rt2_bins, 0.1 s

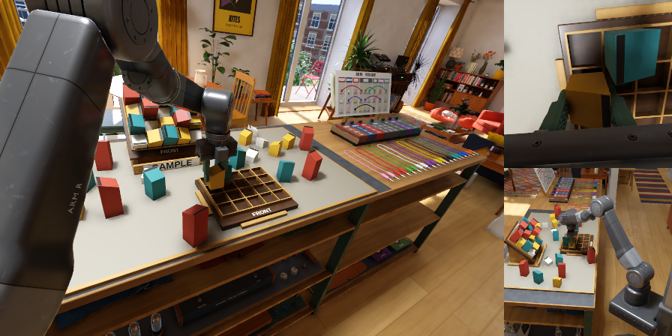R 669 -112 93, 0 -1 -100, 57 -82 0, 44. Base. Camera 48 -226 515, 86 1 -51, 9 -99 14

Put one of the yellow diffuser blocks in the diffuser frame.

0 128 128 124 128 128 128 179 128 128 128
